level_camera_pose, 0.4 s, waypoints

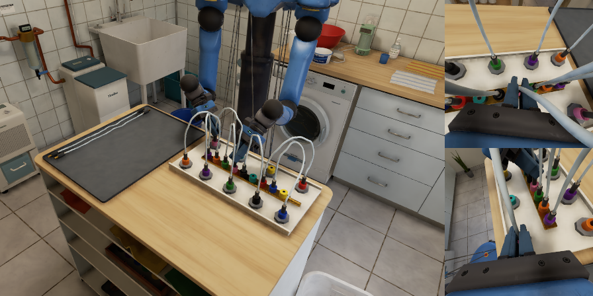R 11 732 1092, 52 71 -48, -69 1 -73, 9. L 81 732 929, -58 71 -40, -56 0 83, 10. Base. Camera 820, 3 60 80, 100 -5 0
R503683523552571452431501427009 L520683482442571460444500583010 B500500500

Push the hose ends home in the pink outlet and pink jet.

R503684523552571452431502428021 L520685482442572461444499583021
